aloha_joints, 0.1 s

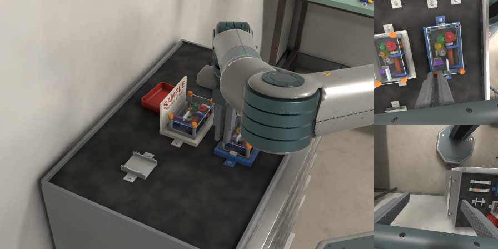R joints -42 137 78 106 -50 101 -117, 472 -224 415, 0 0 -100, 0 100 0, 128. L joints 108 62 -118 122 -89 76 -28, 497 348 57, 0 0 -100, -100 -9 0, 10. Torso joints 789. Base. Camera 121 1153 858, 38 -65 -66, -85 -53 3
[1.892, 1.079, -2.064, 2.121, -1.552, 1.320, -0.483, 0.08, -0.726, 2.399, 1.357, 1.849, -0.879, 1.760, -2.035, 1.00, 0.789, 0.000, 0.000, 0.000]

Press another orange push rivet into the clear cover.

[1.895, 1.082, -2.061, 2.126, -1.551, 1.321, -0.480, 0.00, -0.724, 2.397, 1.358, 1.852, -0.877, 1.760, -2.033, 1.00, 0.789, 0.000, 0.000, 0.000]
